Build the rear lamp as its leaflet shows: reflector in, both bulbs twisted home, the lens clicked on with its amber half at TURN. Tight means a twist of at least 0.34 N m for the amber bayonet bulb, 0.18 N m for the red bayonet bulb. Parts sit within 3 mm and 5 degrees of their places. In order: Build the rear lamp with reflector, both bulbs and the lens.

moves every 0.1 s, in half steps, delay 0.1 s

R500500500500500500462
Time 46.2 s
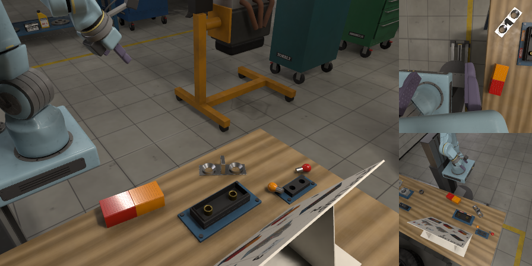C536 R457569422536583543576500435072e371495434

R504504500500492500500
R510512502502480499500
R519524501504462498500
R527534504505440497500
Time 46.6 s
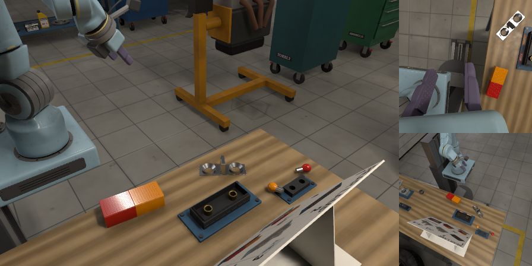C536 R459572422529582549586500448034e379495432

R533540503507430496500
R533542503508428498500
R532542501506426499500
R533540498506426499500
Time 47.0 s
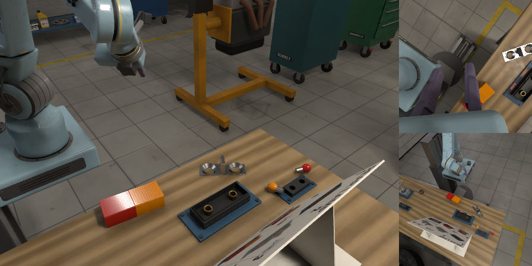C536 R465579423504579561600500492034e399497428

R533540498507424501500
R532540497508428503500
R534542496506426503500
R534542496506426503500
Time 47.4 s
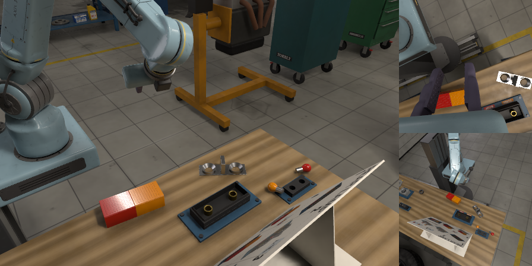C536 R472588422469576558588500547034e422505423

R534542496505426504500
R534540491505426504500
R536540490505428504500
R536540490503428505500
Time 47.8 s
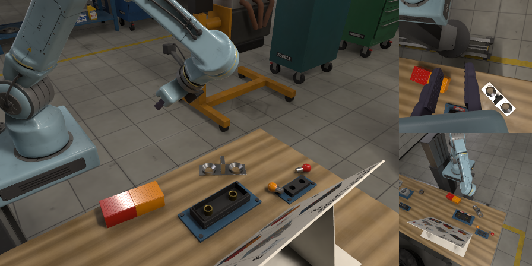C536 R481598420438572531544500590034e444519420

R538542491501426506500
R538542491499426507500
R537542489499426507500
R539542488499426507500
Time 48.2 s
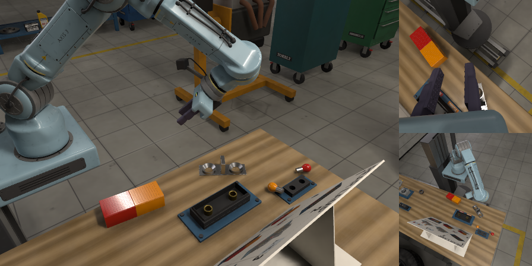C536 R489607418427568492489500599034e456530424

R541540487497428506500
R544542488497426506500e525530534
R544542488496424505500e520524533
R544544488496424505500e513518534
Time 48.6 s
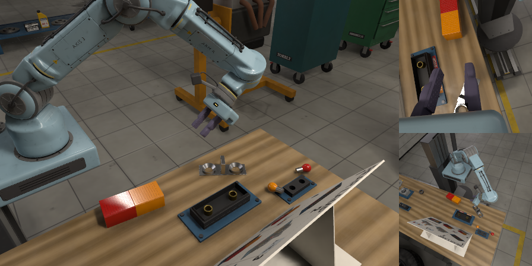C536 R498615416436564458444499583034e462536430

R543544491495426503500e510512531
R543546491493426504500e507508526
R541548492492424502500e502504521
R537548494494426501500
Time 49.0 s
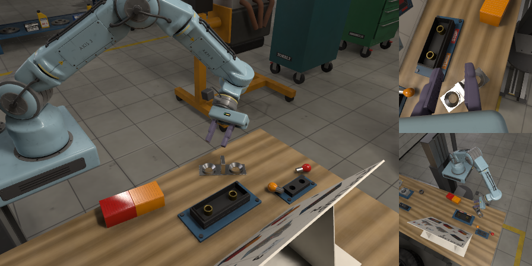C536 R508627414472560425406500535034e465540437

R529542496496436500500
R517532498497454499500
R507518501499474498500
hold
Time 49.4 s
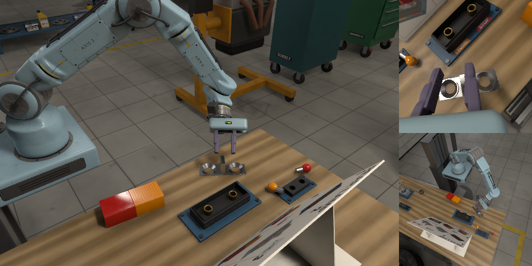C536 R512634414499558418400499501034e464540439

hold
R499500498500500500500
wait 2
R499500498
hold
R499500498
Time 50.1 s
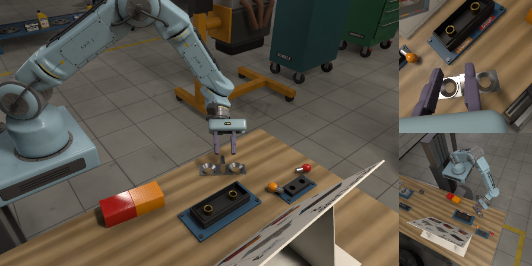C536 R512634413501558418400500499034e464540439

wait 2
R502508504
R502518508
R503530510
R505538509497500499500
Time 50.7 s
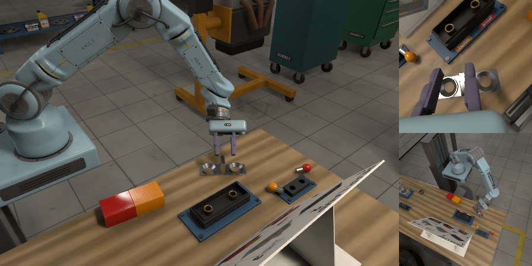C536 R513636414501558418400500499034e465541440

R506542506
R505538504e517530498
R503528501
R503516501
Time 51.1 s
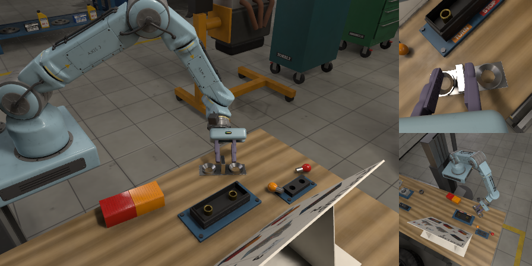C536 R514644416501557418400500499034e469548441

R502506499
R500502500
hold
hold
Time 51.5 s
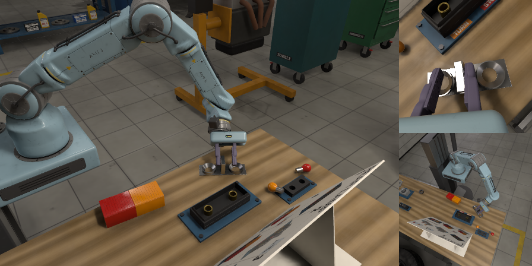C536 R514646416501557418400500499034e470550441

hold
hold
hold
R501500502
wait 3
R500500500500500500466
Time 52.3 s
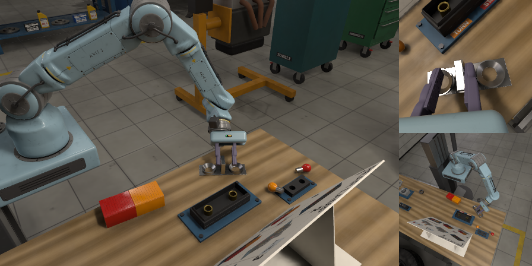C536 R514646416501557418400500499034e470550441

hold
hold
hold
hold
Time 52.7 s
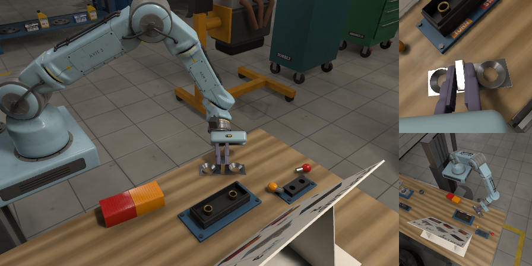C536 R514646416501557418400500499011e470550441

hold
R500490500
R500472500
R499452480497490499500
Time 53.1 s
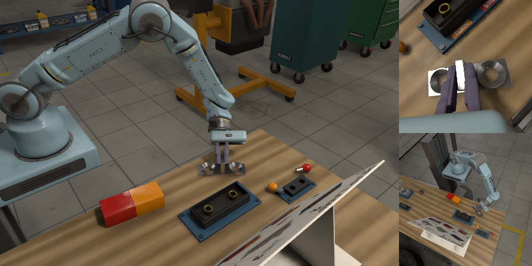C536 R514644416501557418400500499011e469548441

R499436446494470497500
R495438414488458495500
R493452397486454491500e461442453
R494470395488454490500e469460455
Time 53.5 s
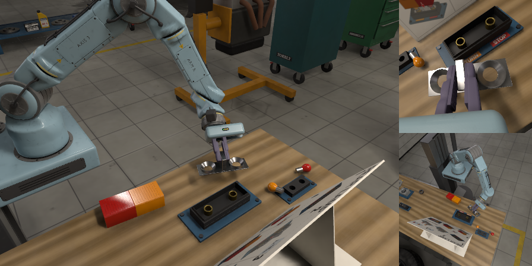C536 R514633403522551417403502476011e463537438

R494486404491458491500e482478475
R496496416492462493500e493492488
R498508440493470495500e504506482
R498518462495478496500e510516477
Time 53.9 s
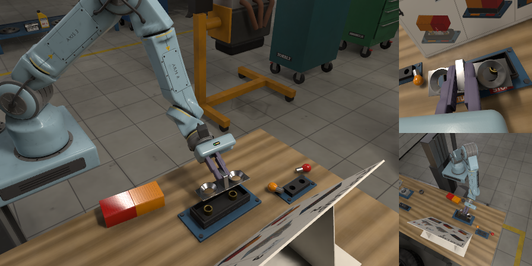C536 R513630383548544424414505449011e458532431

R500514482498488496500
hold
hold
hold
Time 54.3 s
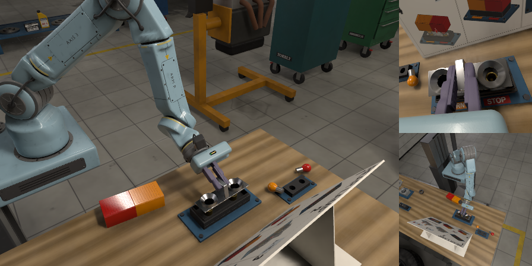C536 R512632379555542428419506442011e460534428

R500502500
R500506500500498500500
R502510499500496500500
R502510499500494500500
R502510499
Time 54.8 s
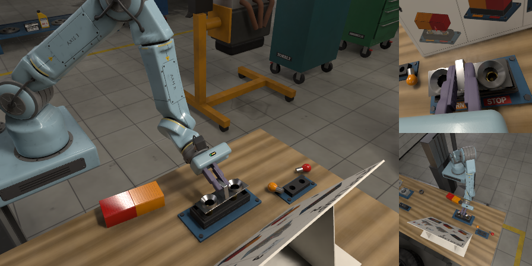C536 R513634379556542429420506441011e461535427

R500510500
R496508502
R492504502
R492504502
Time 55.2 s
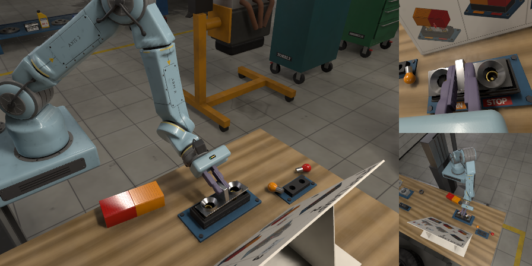C536 R512636379557542429420506440011e461536427

R496508500
R499510498502500504500
R504510498506500508500
R506510499507498510500
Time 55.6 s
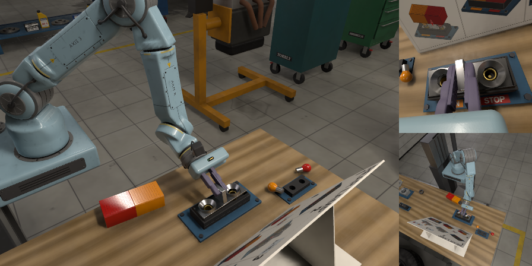C536 R512637379556543429420506440011e462537426

R506510499507498510500
R505512497508500511500
R504512498508500511500
R504512498507500510500
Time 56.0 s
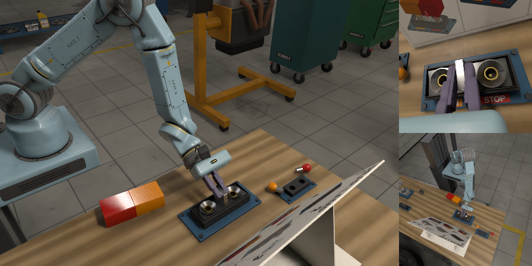C536 R513640379553551432420503440011e461536424

R504512498506500506500
R502510499505500504500
R502506499
hold
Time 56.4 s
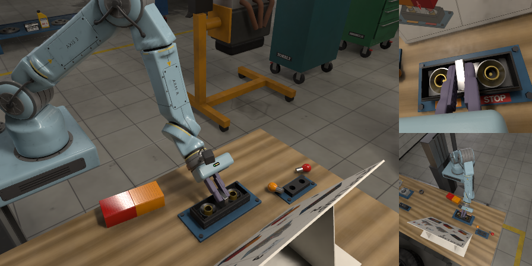C536 R513642379550557435420501440011e461536423

hold
R500500500500500500500
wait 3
R500500500500500500523
hold
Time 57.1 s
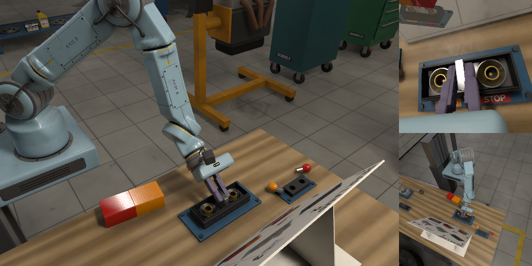C536 R513642379550558435420501440011e461536423

hold
hold
hold
hold
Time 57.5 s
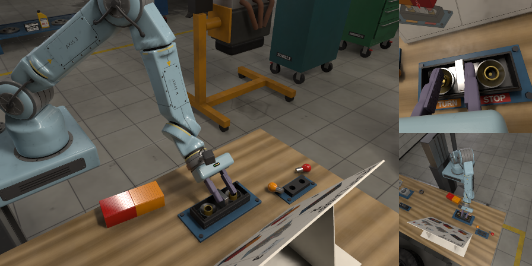C536 R513642379550558435420501440034e461536423

hold
R499498498
R499484498498498501500
R502442499497498499500
R513408507497496499500
R549416524496492497500
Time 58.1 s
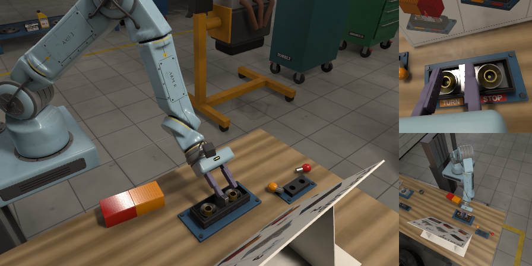C536 R513634379551557435421501439034e458532424

R587448540495490496500
R607490548494490497500
R609516549494488497500
R600548544494488497500
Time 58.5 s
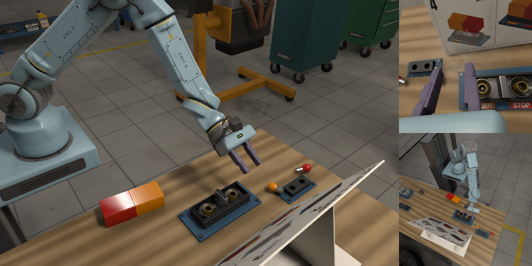C536 R535626389558553438427500432034e459533433

R580564535495488496500
R546564523
R518550509498496496500
R503526501
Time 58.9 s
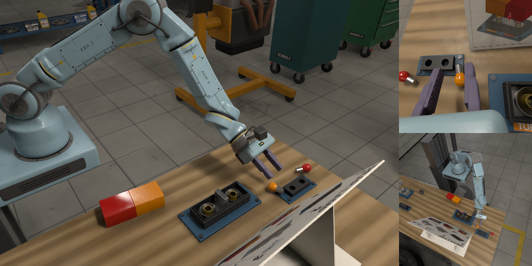C536 R546639394562550440430500428034e468546435

R499510498
hold
hold
R501514502501498502500
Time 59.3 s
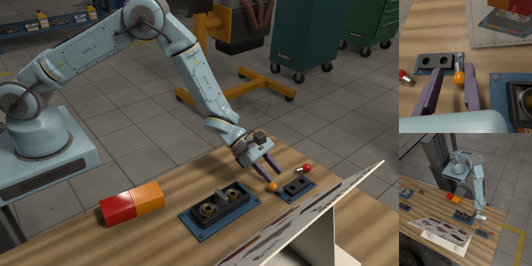C536 R546640394563549440431500428034e469547435

R499526503
R502540504
R503546505
R503540505
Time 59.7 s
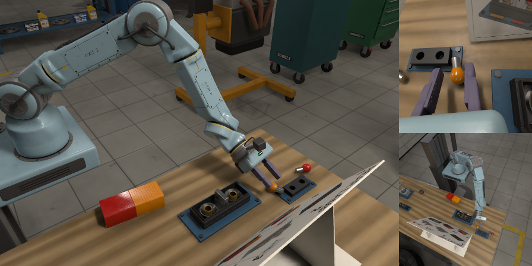C536 R546648394563550440431500427034e472553435

R501526502
hold
R500504500
hold
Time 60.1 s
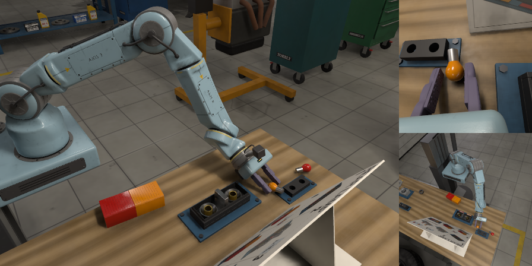C536 R546651395563550440431500427034e473555435

hold
R500500500500500500466
hold
hold
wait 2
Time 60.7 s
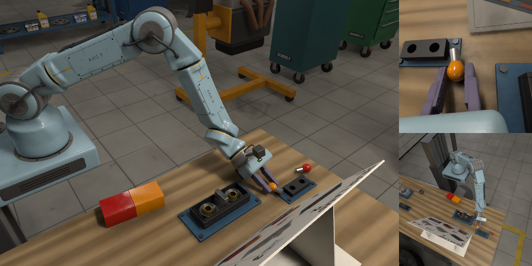C536 R546651395563550440431500427025e473555435

hold
R500498500
R500486500501504502500
R499476498503510501500e492482497
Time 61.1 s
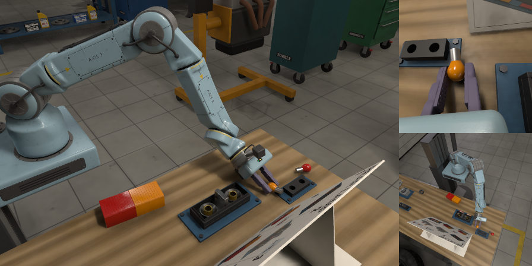C536 R546651395563550440431500427024e473555435

R496478497505524504500e494486497
R493488495508536507500
R492492497508540507500
R490492498510548506500
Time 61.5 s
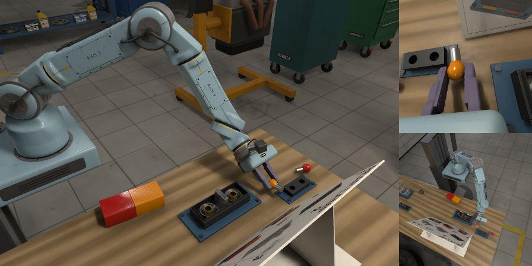C536 R545647394548555432418500443024e472553436

R489492497514556506500
R486492499517564507500
R484492499521568505500e516538475
R483492502522572502500e516544471
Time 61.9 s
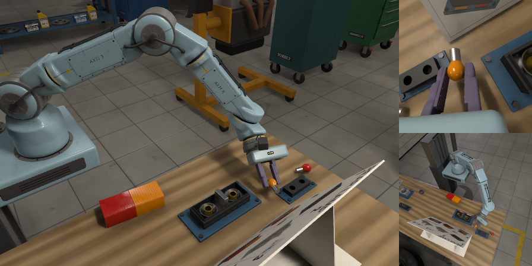C536 R543645394514564424402500481024e475559433

R483490502522572499500
R485490506521572498500
R485490506520570494500
R487490505520572491500
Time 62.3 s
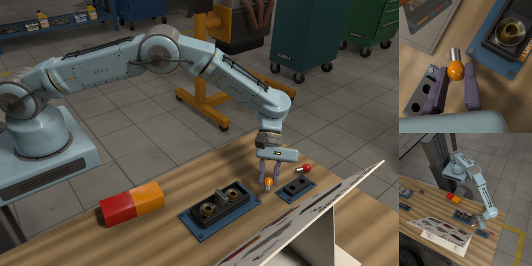C536 R540643394481574436404500527024e477567429

R487490505519570488500
R488490507518570486500
R489488506516570483500
R490488503515570481500
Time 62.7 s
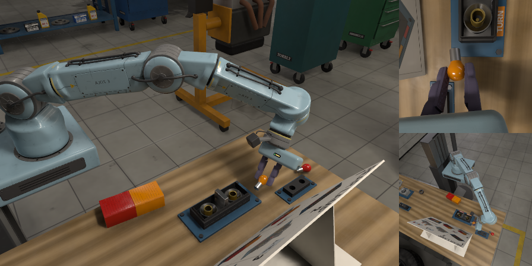C536 R538640396461584463430499572024e479576422

R489490501511568478500
R489488501508570476500
R489486501507568474500
R491486500503566471500e461418455
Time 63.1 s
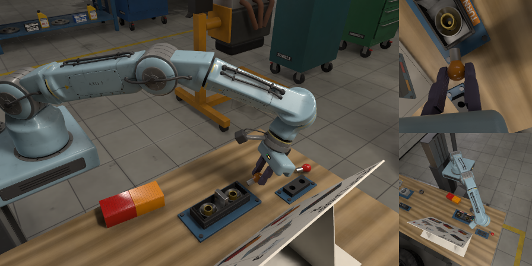C536 R535638396463593492476499597024e476570413

R489486497498566470500e456414464
R489486497494564467500
R488484495490564464500
R485484490486560465500
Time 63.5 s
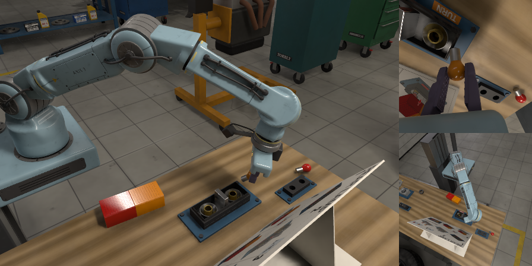C536 R533635396489599505531498595024e464547407

R484482486480556463500
R481484485475552461500
R475486484468544460500
R475490482464538462500
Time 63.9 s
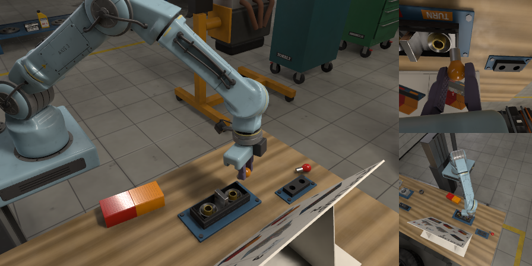C536 R530632393513599493563497578024e457534412

R478498484466526466500
R484508486466518470500
R485514488467514472500
R492516493473510478500
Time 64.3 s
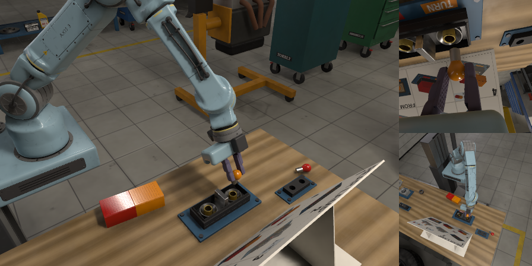C536 R524632390535586463578495563024e457530440

R497522495479506486500
R503522496487502493500
R503512501494500497500
hold
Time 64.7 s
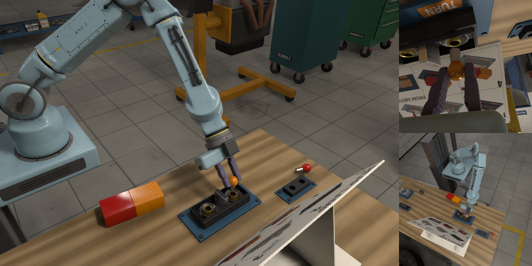C536 R523635389541577451580495560024e461537451

R500500500
hold
R500502500499500503500
R503504501498500505500
R504508500499500507500
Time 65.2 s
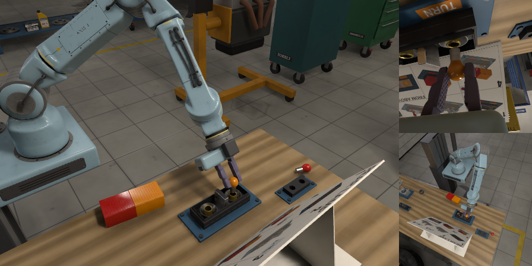C536 R523636389541577450580496560024e461538452

R502510499499500507500
R500510500
R500510500
R502510499
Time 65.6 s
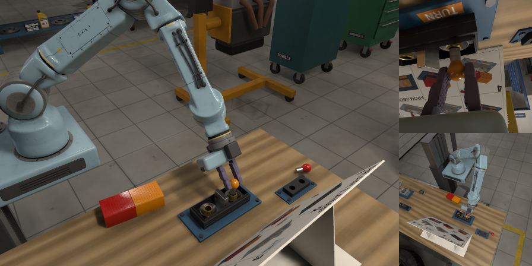C536 R524638389538578450580500560024e463540452

R500512500
R500512500
R500510500
R501510502
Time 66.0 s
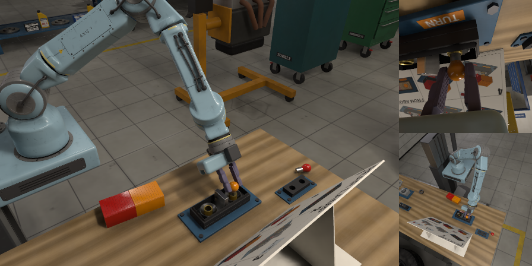C536 R524640388538578450580500560024e464541452

R501508502
R503510501
hold
hold
R503506501502510499500
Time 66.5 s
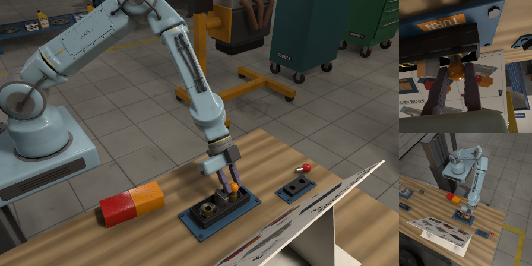C536 R524641388537578449580501560024e464542453

R503504501502520499500
R502504499502528499500
R502504499502534499500
R502502499502540499500
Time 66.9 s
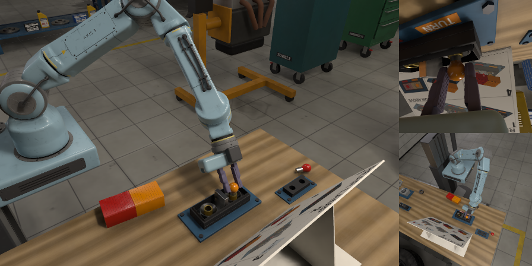C536 R524641388529578444589500546024e465545456

R502502499502540499500
R502502499499538498500
R502502499499538498500
R502502499501540497500
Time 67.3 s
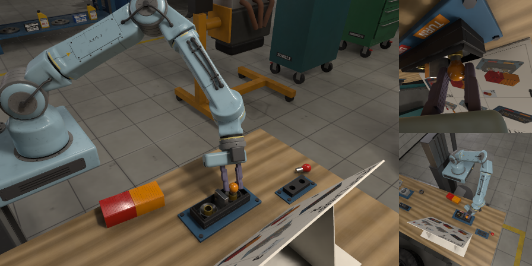C536 R524641387511578438598501519024e468552460

R502502499501540497500
R500502500499540498500
R500502500501538497500
R500502500501540497500
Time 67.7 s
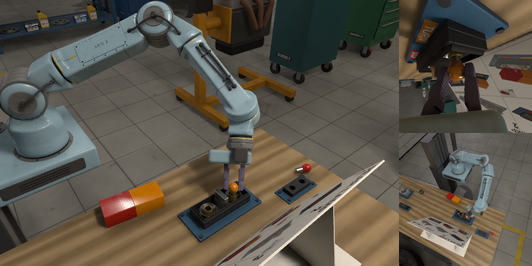C536 R524641386490578438599501485024e472561460

R501502502501538497500
R501500502499540498500
R501500502499540498500
R501500502501540497500
